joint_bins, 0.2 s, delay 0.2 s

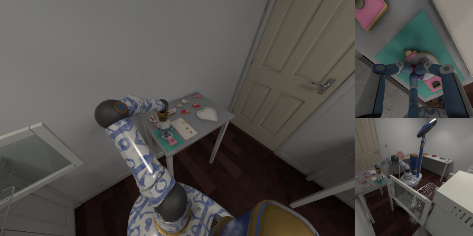R joints 5 46 -61 108 49 57 94, 349 -337 19, 1 0 -100, -100 5 -1, 7, tips 0 -12 133, 9 6 133, -10 5 133. Torso joints 497. Base. Head -58 43. Camera -16 80 677, 39 -63 -68, -85 -53 0

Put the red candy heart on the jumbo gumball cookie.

128 128 128 128 128 128 128 20 128 126 128 130 129 128 126 129 128 128 128 128 128 128 128
